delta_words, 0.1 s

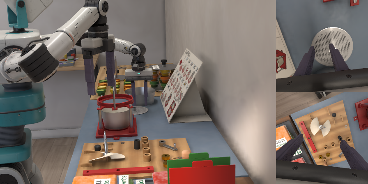R -134 303 1228, 0 100 0, 45 0 89, 110. L -13 529 1782, 0 100 0, -100 0 1, 42. Base. Camera 571, -1 26 97, 100 4 0

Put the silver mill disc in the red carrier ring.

R right 0 L left 22 away 11 ccw 1 B500500500
